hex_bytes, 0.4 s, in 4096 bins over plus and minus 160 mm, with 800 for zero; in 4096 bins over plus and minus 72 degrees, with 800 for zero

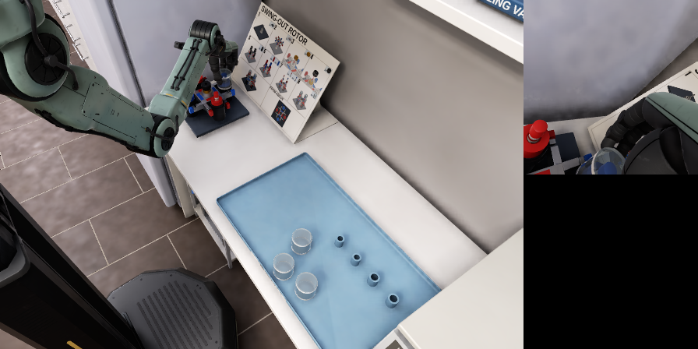R -145 821 1085, 2 100 2, 28 -2 96, 47, tips 19 22 148, 31 87 150, 8 89 149, -13 51 67. Base. Camera 949, -1 79 62, 100 2 0

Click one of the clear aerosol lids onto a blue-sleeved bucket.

7EA7F26F58027FF80E7717FF7928098028808028008688027FF7F1847800800800
